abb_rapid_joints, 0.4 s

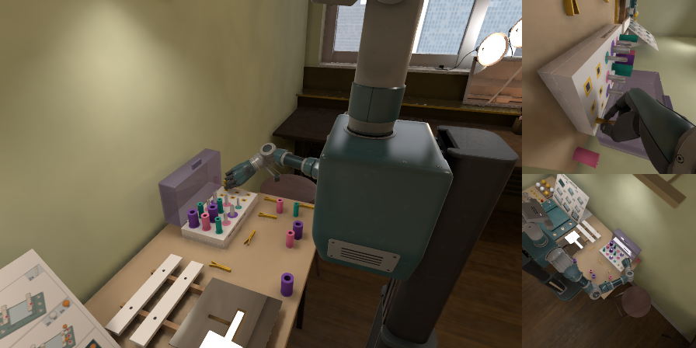R joints 5 45 10 72 103 -64 -143, 549 -425 67, 81 0 -59, 3 100 3, 0, tips 16 36 125, 16 57 126, 7 44 67, -10 42 59, -22 40 54. Torso joints 755. Base. Camera 66 455 687, 31 -81 -49, -94 -35 -1
MoveAbsJ [4.8,44.6,9.7,71.8,103.1,-64.1,-142.6], vmax, fine, tool0;
g_MoveTo 0.0;
Set_thumb [16.0,36.1,124.7];
Set_index [15.9,57.0,125.9];
Set_middle [6.9,43.9,66.8];
Set_ring [-9.7,41.6,59.3];
Set_little [-21.5,40.4,53.9];
Set_torso [755.4];
Set_base [0.0,0.0,0.0];

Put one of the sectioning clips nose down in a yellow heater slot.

MoveAbsJ [4.8,44.6,9.8,71.8,103.1,-64.1,-142.6], vmax, fine, tool0;
g_MoveTo 4.3;
Set_thumb [15.9,32.5,124.5];
Set_index [15.4,60.7,125.8];
Set_middle [6.9,43.9,65.5];
Set_ring [-9.7,41.6,58.0];
Set_little [-21.4,40.4,52.6];
Set_base [-0.2,-0.1,0.0];
